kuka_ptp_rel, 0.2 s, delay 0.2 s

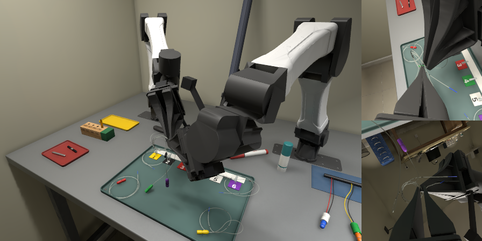R joints 44 -6 133 -24 106 20, 405 -11 162, 86 45 -24, -39 88 27, 8. L joints 20 29 79 55 42 87, 423 3 166, -6 -76 -64, -87 36 -34, 0. Camera 751 217 422, -77 -44 -46, -49 87 -1

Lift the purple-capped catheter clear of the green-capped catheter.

; hold
